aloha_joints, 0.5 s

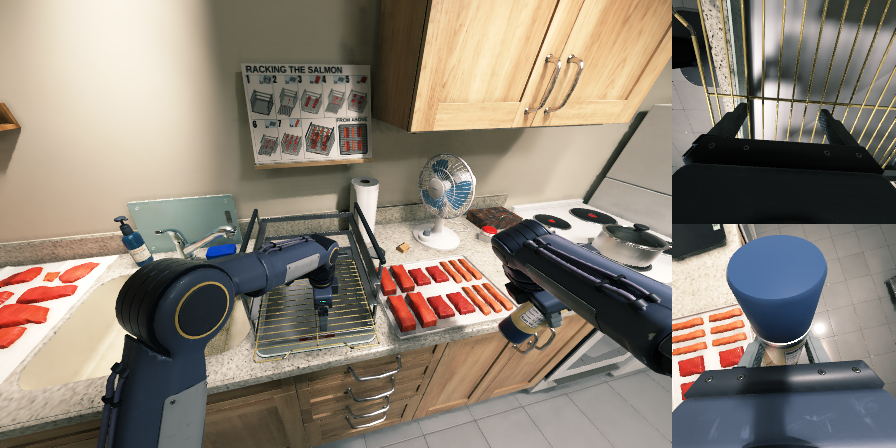R joints 16 -7 0 104 -56 75 91, 311 -501 391, -5 -57 -82, -100 9 0, 53. L joints -36 47 -6 78 -16 67 130, 489 -30 246, 2 3 -100, 100 1 2, 104. Torso joints 503. Base. Head -8 32. Camera 61 -14 808, 84 -12 -53, -14 -99 0
[-0.637, 0.813, -0.106, 1.363, -0.275, 1.165, 2.265, 0.95, 0.279, -0.116, 0.001, 1.821, -0.975, 1.314, 1.596, 0.49, 0.503, 0.000, 0.000, 0.000, -0.139, 0.560]

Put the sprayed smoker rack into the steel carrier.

[-0.573, 0.947, -0.113, 1.095, -0.266, 1.267, 2.174, 0.86, 0.278, -0.118, 0.001, 1.821, -0.975, 1.316, 1.596, 0.40, 0.503, 0.000, 0.000, 0.000, -0.139, 0.560]
